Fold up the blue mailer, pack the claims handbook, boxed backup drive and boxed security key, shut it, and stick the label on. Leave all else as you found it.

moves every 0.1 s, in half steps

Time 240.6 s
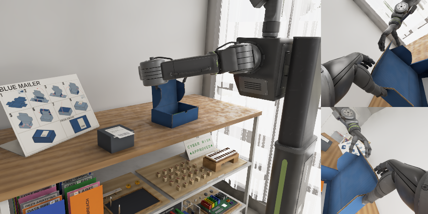C515 R528562636446584492417446486075t511496605i518583606m503583605r489584602l477583588e645535643 L500562607506584554489554417075t512504604i518416605m503416605r489416602l477417588e497531490

R492502506491530474500e476446509 L494504508474470491500t501499501
R490506506489526468500 L494506508468476489500
R490508506487518461500 L494508510463482485500
R490512502488506457500t503502501 L496512508459494482500
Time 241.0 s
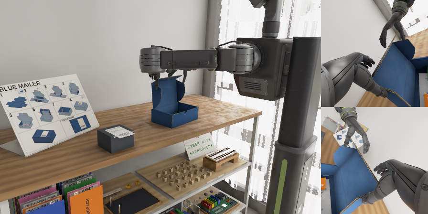C515 R527564638463592493407463501075t512495604i518583606m503583605r489584602l477583588e640527645 L498563608506592538504538407076t512505605i518416605m503416606r489416602l477417588e496521495

R492512496488492457500 L504512508459508484500t502498500
R496510488489480462500 L512512504460520486500
R501508480491470468500 L520510503468530491500
R505508474495464478500 L526508497478536493500
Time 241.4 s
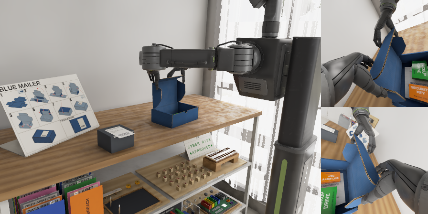C515 R526566636486598484402484491075t512495605i518583606m503583605r489584602l477583588e631525644 L500566608516598515494516401077t512505604i518416605m503416606r489416602l477417588e497520504

R511506468498458490500 L532506489490542498500t502498501
R519504465500458500500 L535504481500542500500t502497501
R526506461502462504500 L539506475506536502500
R532510459502472508500 L541510472508528502500t501495501
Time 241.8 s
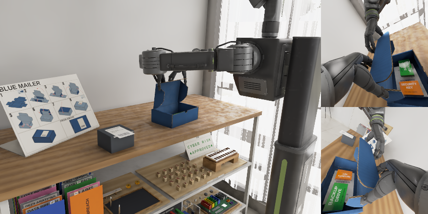C515 R530568631491598481406485468077t514494604i517583606m503583605r489584602l477583588e629528643 L506567605518598510472515405078t514507604i517416605m503416606r489416602l477417588e497524506

R536516457502482510500t500504500 L543516468510518504500
R538522457504488512500i501500499e538512505 L541520464512512504500t499494502
R538528461504492512500t499506501e540514504 L541528464512508504500
R537532463504494512500t499506501 L537532465512506504500t498493502i502501501
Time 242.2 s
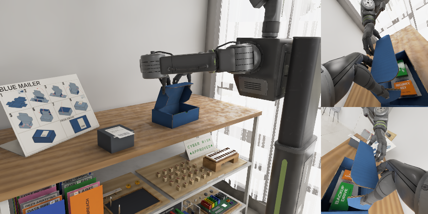C515 R535571624485597483410479462078t514493604i516584604m503583605r489584602l477583588e635530644 L512571600516597515464520409079t514508604i516415605m503416606r489416602l477417588e497527499

R535536465504494510500t498507501i502500500 L537538467510506504500t498492501
R533542467506494510500t499507502i502499501 L535542469510504504500
R531546469506496508500i503498501 L533546473510504504500t497492501i502503501
R527544475506498508500t499507501 L527544477508502504500i502504501
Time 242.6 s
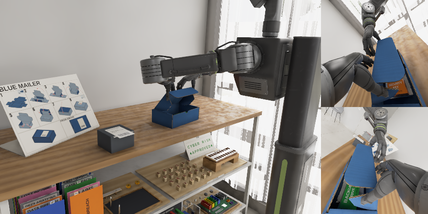C515 R541578619479597485412475459078t513494604i518586604m503583605r489584602l477583588e642533644 L518578595514597521462525411077t514505604i518414605m503416606r489416602l477417588e497530493

R521538479 L521538481506502504500t497493501
R515528485502500504500i501496501 L515528487504500504500i501505501
Rt499506501i501495502
Ri500495502 Li501506501
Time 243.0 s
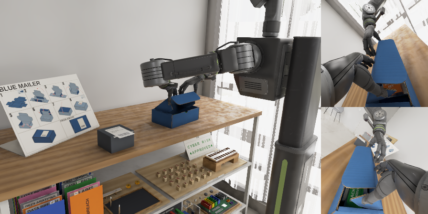C515 R543582617476596486413473458076t512495604i519586605m503583605r489584602l477583588e645536643 L520582592513596524461527412077t512505604i518414605m503416606r489416602l477417588e497532490

Ri500494502
R500504498 Li501506501
Rt501506501i500494501 Li500507501
R502502500502498498500t501503501i500497501m500503500r500503500l500502499 L498500500498502502500t499496501i500504501m500498499r500497500l500498499
R506502506504496496500t501502501 L492502496494506504500t499497501i500504502m500498500
R510500510506494492500t501500500i500499501m500505500r500504500l500503498 L486502491492510506500t500499501i500502502m500496500r500495500l500496498
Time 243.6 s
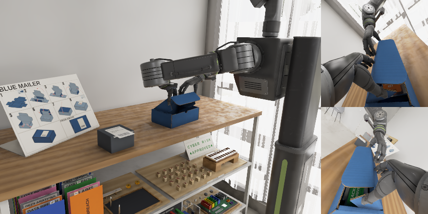C515 R543582617477596487414473457079t512494604i518587605m503585605r489586602l477585587e645536643 L519582592512596524460527412079t512506604i518414605m503415605r489414602l477415588e497533490

R511500514506494490500t501500500r500503500 L482502487490512506500t500499500i500502501
R506488512508492492500i499496501m501500500r500500499l500501500 L488498492486510509500t500499500i500502501m500497500r500497500e495480516
R488462510512488496500t500497500m500498500r500499500l500499501e474476505 L504490498477500517500t501503499
R464448509514486499500t500501500i499498500m500499500r500496500 L516484507469492523500t501504499i500499500
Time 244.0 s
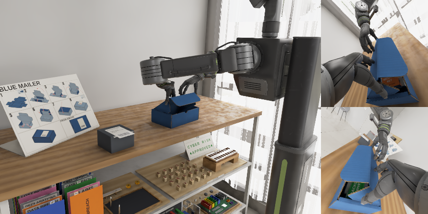C515 R544580620482598490415479452078t513494604i518583606m504587605r489587602l477586587e644534644 L517582591508599515455517413081t512506604i518413605m503411605r489410602l476413586e497530492

R440452512516484501500t500506501m500499500l500498501 L520480507465482523500t501504499m500499500
R425474513516484501500t500502500i500501499m500498500r500499500l499500500 L520482507465476521500
R417494515516484501500t500502500i501500500m500499500r500497500l500497501 L520482505465472517500t500502500i501498500
R415510515516484501500t500507501i500496501m500497501r500495500l500496502 L518484503467468515500t500501500
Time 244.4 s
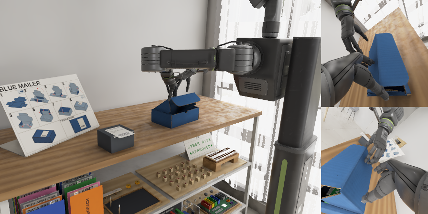C515 R532575623483598497420484442074t513497605i517583605m504585605r489585602l476584588e631531643 L519579592495600495465493406081t513510603i517414605m503410605r489410602l477413586e496520501

R417524515516484503500t500502500i500496500m500496500r500496500l500500501 L518486501471466513500i501497499
R423538515518484503500t500503500m500495500r500495500l500497502 L518490501480464509500t500499500i501499500m500502500r501502500l500501500
R429548513518484503500m500496500l500498501 L520494501492460504500
R438560512518484503500t500502500i500497500m500495500r500495500l500496502 L520500501504456502500t501500500i500502501m500500499r500503500l500501501
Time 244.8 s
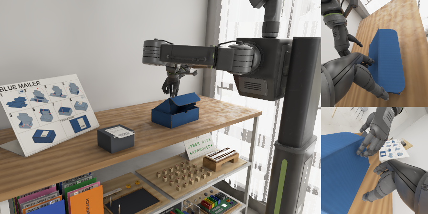C515 R518580626482598504426490433066t513501605i517579605m504581605r489578602l477581589e615534637 L522577592492598480487479403081t513509604i518412605m503412605r490412602l477414586e498515508

R450570510518484503500t500503500i500496500m500495500l500496502 L520504499510454500500t500498501i500503501m500502500l500502502
R466576509516486503500i500496500m500495500r500497500l500496502e446528458 L520504499512454500500t500496501m500501500r500503500l500502501
R482572503t500499500i500501500m499500500 L520504499512454498500t500490502i500502501m500502501
R498566500506496500500t500506500i500498500m500498500 L520504501512454500500t500485502i500505501m500503500r500504500l500502501
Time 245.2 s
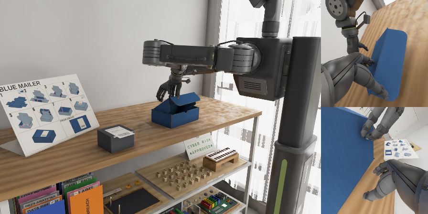C515 R510593628481598511433495426059t513503605i517575606m503576605r490575602l477576591e605539631 L525578592497599485514485402080t513506604i518414605m503413605r490415602l477417589e498516508

R508560494t500499500i500499500 L518506503514454503500t500480502i500508502m500505501
R510548492t500501500i500499500m500499500 L518506505514454505500t500486501m500504500
R510530490502500502500t500509500i500495500m500496500 L518506507514454505500t500487500i500507502m500503501e509510532
Rt500499500i501500500m500499500 L516506507516458507500t500496499i500503501m500501500e507496532
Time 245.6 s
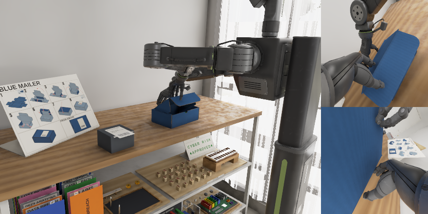C515 R511602627481597512433496426056t513506605i517574606m503574605r490575602l477575592e605544629 L528579593499600493541494409055t513486607i517421607m503417606r489418602l477419589e498519511

Rt500507500i500496500m500497500 L512508504522466509500t500494499i500505501m500503500r500502500l499500500e509488530
R504500498t500495499i500502500m500501500 L508512502527478515500t500504500i501500500m500500499e503496518
Rt500497499e496500498 L504514500533490519500t501509499i500497499r500503500l500501500e502514504
L502516500537498521500t501508500e498534492
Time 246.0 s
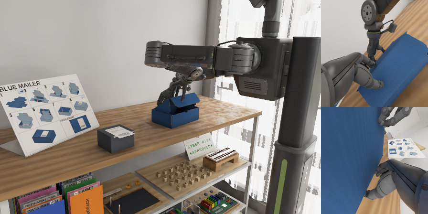C515 R512602627481597512433496426054t513507605i517573606m503573605r490575602l477575592e605544629 L529581594491599507555511417054t512487606i517423608m503419605r489420602l477421590e499518515

R502500498i501502500 L498514500539504522500t501506499i500497499e497542482
L496512500539508522500t500502499i500498499r500501500l500499500e497542478
Ri502501500 L496512500539512520500
L494512502537514517500t500499500i500498499m500501501r500502500
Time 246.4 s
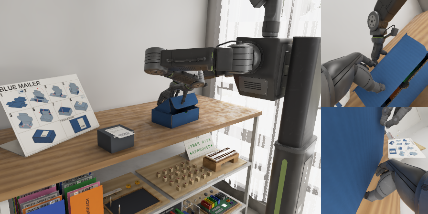C515 R512602627481597512433496426057t513505604i517575606m503574605r490575602l477575592e605544629 L528582595480593531550536421059t513493605i517424608m503418605r489421602l477422591e499525511

Ri502500499 L494512502535516515500t500498500i500498498m500503500r500502500l500501500
L492508502533518515500t500497500i500498498r500502500
L494508500528516513500
L494506500522514509500t500497500i500501499m500502500r500503500l500501501
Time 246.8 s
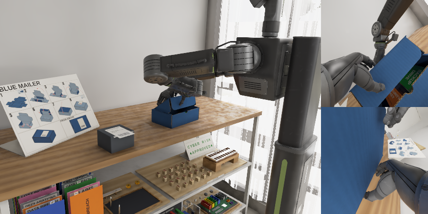C515 R512602627481597512433496426056t513505604i518573605m503574605r490575602l477575592e605544629 L527583596477583550539555426057t513492605i517423606m503421605r489423602l477423591e498531505

Lt500496500i500503500m500503500r500504500l500503501
Lt500496500m500504500
Ri501501501 Lt500495500i500503500r500503500l500503501
Ri501502501 Li500503500m500503500r500503500l500502500
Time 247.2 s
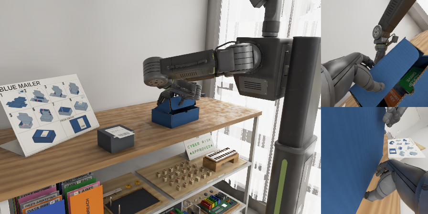C515 R512602627481597512433496426056t513505604i518573605m503574605r490575602l477575592e605544629 L527583597478580556535560428052t513490605i517426606m503424605r489427602l477426592e498533503

Lt500495499l500502500
Lt500495499i500502500m500502500r500503500l500502500
Lt500494499i501502499m500503500r500503500l500502500
Ri501500500 Li501503500m500503500r500503500l500503500
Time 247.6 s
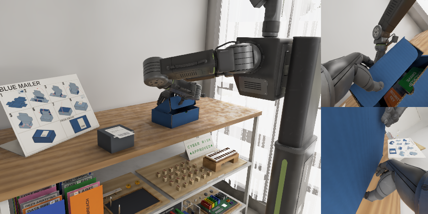C515 R512602627481597512433496426057t513505604i518575606m503574605r490575602l477575592e605544629 L527584597478580556535560428046t513487604i517429606m504427605r490431602l477428592e498533503

Lt500494500i500503500m500503500r500503500l500503500
Lt500494500i500503500m500504500r500503500l500503500
Lt501494500i500503500r500503500l500503500
Lt501494499i500504499m500503499r500503500l500503500
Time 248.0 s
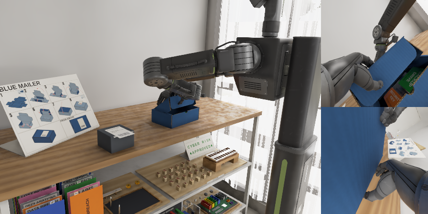C515 R512602627481597512433496426056t513505604i518574606m503574605r490575602l477575592e605544629 L527584597478580556535560428040t512484604i518432606m504431605r490434602l477432592e498533503

Lt501494499m500503499r500503500l500503500
Lt501493499i500504499m500502500
Ri502500499 Li500504500r500502500l500502500
Lm500501500
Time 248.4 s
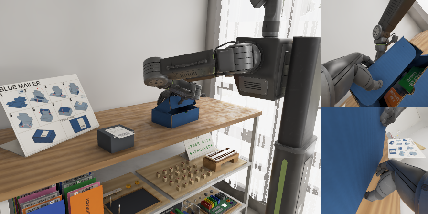C515 R512602627481597512433496426056t513505604i518574605m503574605r490575602l477575592e605544629 L526584597478580555535560428038t513483604i518432605m504434605r490437602l477435592e498533503

Li500505500m500501500
Ri501501500 L502506498502500502500
L504518494510504504500m500501500r500501500e502516496
L508530490514508507500l500501500
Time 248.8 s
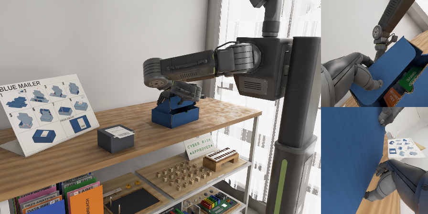C515 R512602627481597512433496426056t513505604i518573605m503574605r490575602l477575592e605544629 L527585596477578558533562429037t513482604i518433605m504434605r490438602l477436592e498534503

L510538488510506504500
L512536488r500502499
L508524492t500494499
L504514496
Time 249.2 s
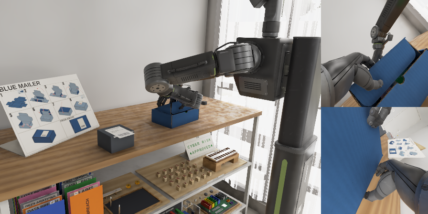C515 R512602627481597512433496426056t513505604i518573605m503574605r490575602l477575592e605544629 L528590595477576561531565431037t513483604i518433605m504434605r490438602l477437592e499538501

Ri501501501 Lr500501500
hold
Ri501501501 Lt499495499
Li499504500r500501500
hold
Ri501500499 L502502500492498498500t499497500i500502500
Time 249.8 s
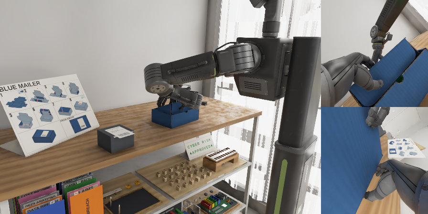C515 R512602627481597512433496426057t513505604i517575606m503574605r490575602l477575592e605544629 L528590594477576561531565431037t513483604i518433605m504434605r489438602l477437592e499539501

L504500500480494491500t500499500i500501500r500501500
L506500498466490487500t500501500i500499500m500499500r500499500l500499500e495464528
Ri502500500 L508500498459488482500
L510500498455488482500
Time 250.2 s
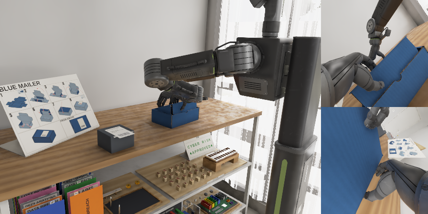C515 R512602627481597512433496426056t513505604i518574605m503574605r490575602l477575592e605544629 L529590594480587545540549422043t514487604i518431605m504432605r489436602l477436592e499534505

L510500498455488482500i501500500m500499500r500499500l500499500
R502494498500500500500i501501500 L510502496457488482500t499499500i500498500m500499500r500498500l500497500
R500480502498504500500 L508506496459492484500t500501500m500499500l500498500e503458538
R500456506496508498500 L506510494463498485500t500503500i500496500m500498500r500497500l500496500e501458528
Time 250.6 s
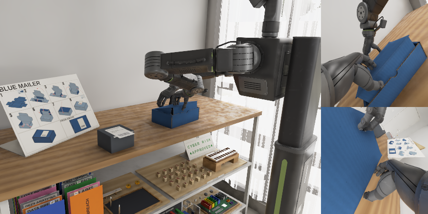C515 R511601627481597512432496427056t513505604i519574605m503574605r490575602l477575592e605543629 L531592593488597520548524416043t513485604i518429605m503430605r489435602l477434592e499528511

R506426512492516498500 L504516492469508485500m500498500
R519408519490520498500i499500500 L502522492475514485500t500506500i500495500m500497500r500495500l500494500
R541404524488524498500 L502528490477518485500t500506500i500496500m500497500r500494500
R563416528486524497500e574458547 L502524492480516487500
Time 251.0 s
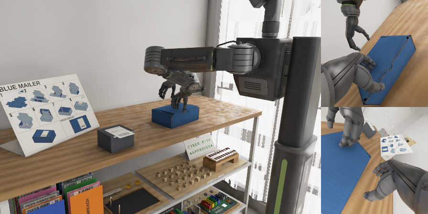C515 R515586630484598508423493436057t513505604i518574605m503574605r490575602l477575592e611537635 L531596591497600505542506410054t513491604i518424605m503425604r489429602l477428592e499523513

R583432531486526497500e590464548 L502516494i499500500m500499501l500498500
R597446534484526497500e602472542 L502494498494506496500t500502500i500502500l500498500
R605462534484524497500e607476536 L502458498i500503500
R607470536486524497500e611484526 L502424498i500503500m500502500
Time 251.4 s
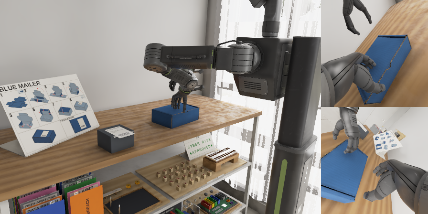C515 R532577636485599502415488449057t513505604i518574605m503574605r490575602l477575592e628531642 L531593590500600501539501408056t513493604i518426605m503425605r489428602l477426592e499520512

R609482536486524495500e607488518 L502404498i500503500m500503500
R605486536486524495500e602490510 L502410498m500503500
R595494532486522497500 L502442498
R573496525490516498500
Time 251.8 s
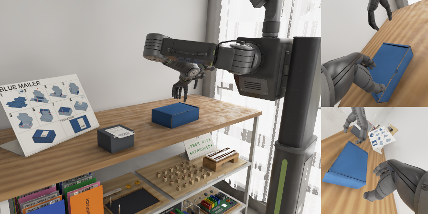C515 R549575642486599497408486463057t513505604i518574605m503574605r490575602l477575592e647529645 L532580590500600501539501408053t513493604i518428605m503428605r489428602l477426592e498511510

R543500514494510498500
hold
L498500498
hold
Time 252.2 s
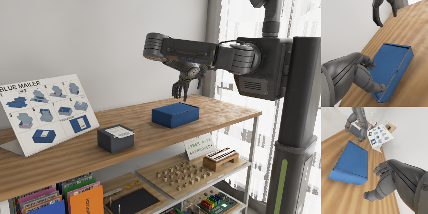C515 R553575643487599495407486466057t513505604i518574605m503574605r490575602l477575592e652529644 L532580591500600501539501408053t513493604i518428605m503428605r489428602l477426592e498510510

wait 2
R502498498
B495498507
B485495520
B473491537
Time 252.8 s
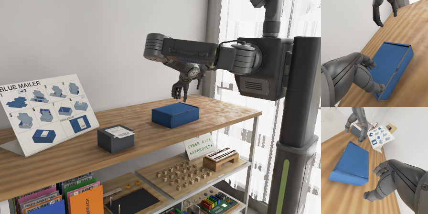C515 R551575641488599495408487464057t513505604i518574605m503574605r490575602l477575592e652528644 L531580588500600501541501409053t513493604i518428605m503428605r489428602l477426592e501510506

B463486552
B456483563
B452481568
B451481569
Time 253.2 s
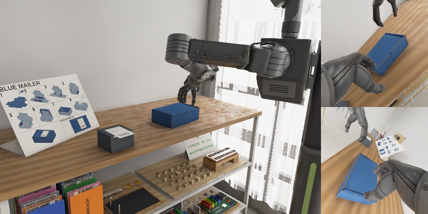C515 R550574619488599493416486448057t513505604i518574605m503574605r490575602l477575592e648528641 L540579563500600501556501417053t513493604i518428605m503428605r489428602l477426592e523510478

B454482565
B460485557
B469489544
B480493528
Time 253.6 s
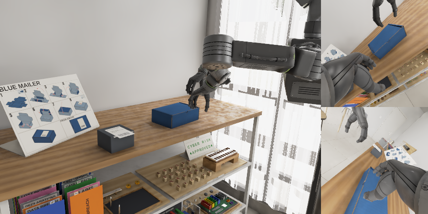C515 R551574600489599491426486435057t513505604i518574605m503574605r490575602l477575592e643529636 L550579543499600501569501428053t513493604i518428605m503428605r489428602l477426592e548510456

hold
hold
hold
hold
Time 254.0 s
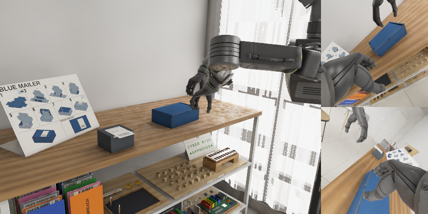C515 R550575598490599491427487433057t513505604i518574605m503574605r490575602l477575592e643529636 L551580541500600501571501429053t513493604i518428605m503428605r489428602l477426592e551510454

hold
hold
hold
hold
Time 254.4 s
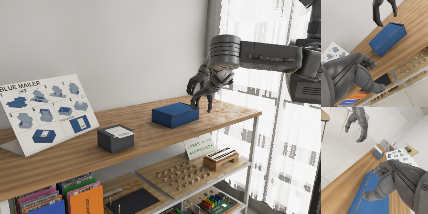C515 R551575598490599491427486433057t513505604i518574605m503574605r490575602l477575592e643528636 L552579541499600501571501429053t513493604i518428605m503428605r489428602l477426592e551510454

hold
hold
hold
R502500498 L502500498
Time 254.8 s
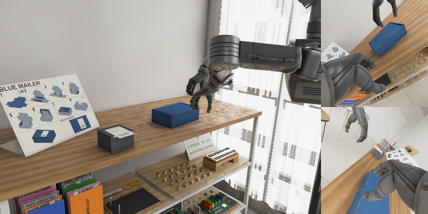C515 R551575598490599491427486433057t513505604i518574605m503574605r490575602l477575592e643529636 L551580541500600501571501429053t513493604i518428605m503428605r489428602l477426592e551510454

R502510498e496512498 L502510498e500512500
R500528498e496528498 L500528498e500528502
R502546498e496544498 L500546498e500546502
R502554498e496552498 L502556498e500554502
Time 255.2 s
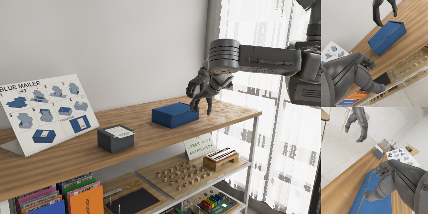C515 R551579598490599491427486433057t513505604i518574605m503574605r490575602l477575592e643532636 L551584541500600501571501429053t513493604i518428605m503428605r489428602l477426592e551514454

R502554498e498554498 L502554498e500556502
R502546498e496548498 L502548498e500550502
R502538498e496542500 L502538498e500542500
R500524498e496536500 L502526498e502532500
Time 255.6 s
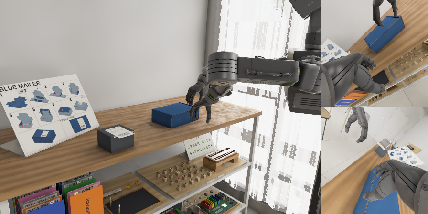C515 R551588598490599491427486433057t513505604i518574605m503574605r490575602l477575592e643541636 L551593541500600501571501429053t513493604i518428605m503428605r489428602l477426592e551523454

hold
hold
hold
hold
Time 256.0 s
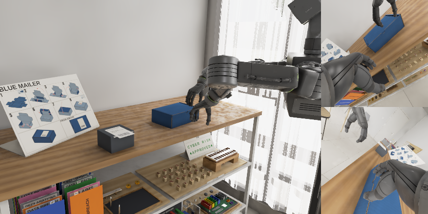C515 R551589598490599491427486433057t513505604i518574605m503574605r490575602l477575592e643543636 L551594541499600501571501429053t513493604i518428605m503428605r489428602l477426592e551525454

R502500498
R502500498 L500500498t500498500i500501500m500501500r500501500
L477488481506500506500t500496500i500502500l500502500
L442474456513500515500t500499500i500501500
L413466433521502521500t500498500i500502500m500501500r500502500l500503500
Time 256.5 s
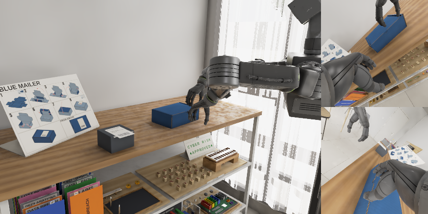C515 R551590598490599491427486433057t513505604i518574605m503574605r490575602l477575592e643543636 L547593539496600504571505429050t513491604i518429605m503428605r489428602l477428592e552525449

L397468422525502525500t500491500i500505500m500503500r500504500l500503500e536510385
L393474418525502525500t499497500i500503500r500503500
L391478420525502525500t500495500i500503500r500504500l500503500
L391482420525500525500t500501500r500501500l500500499
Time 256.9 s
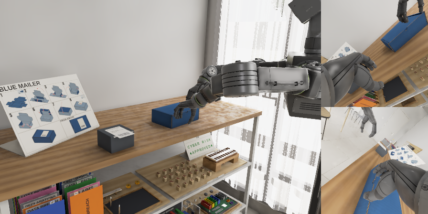C515 R551589597490599491427486433057t513505604i518574605m503574605r490575602l477575592e643543636 L528588526483597519567526431042t513486604i518433605m503431606r489432602l477431592e559527430

L391482420525500525500t500499500m500501500r500503500l500503500
L391484420525500527500t500493499i500504500m500503499
L391486420525502527500t500498500i500503500m500504500r500503500l500503500
L391488420525502527500i500503500m500505500r500503500l500502500
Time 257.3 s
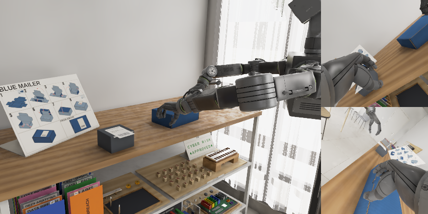C515 R551590597490599491427486433057t513505604i518574605m503574605r490575602l477575592e643543636 L508585513469589533562546436035t513482604i518436605m503434605r489435602l477434592e566533418

L389490420525502525500t500496500i500503500m500502500r500504500l500503500
L389494420525502525500t500501500i500501500r500501500l500501500
L391498420525500525500t500499500m500501500r500502500l500502500
L411506432521500521500t500494499i500504500m500503500
